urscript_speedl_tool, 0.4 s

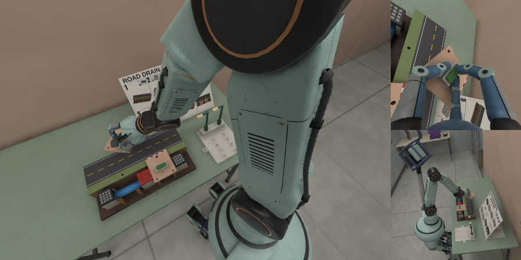R -280 489 287, -80 60 7, -22 -39 90, 17, tips 0 -20 146, 8 4 141, -18 10 146. Base. Camera 704, 0 84 55, 100 0 0

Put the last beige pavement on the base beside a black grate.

speedl(in_tool([0.015, -0.195, 0.029, 0.51, 0.28, -0.44]), a=5)
rq_move(252)
set_thumb([0.000, 0.000, 0.000])
set_index([-0.002, -0.004, -0.002])
set_middle([0.000, 0.000, 0.000])
set_base([0.000, 0.000, 0.000])
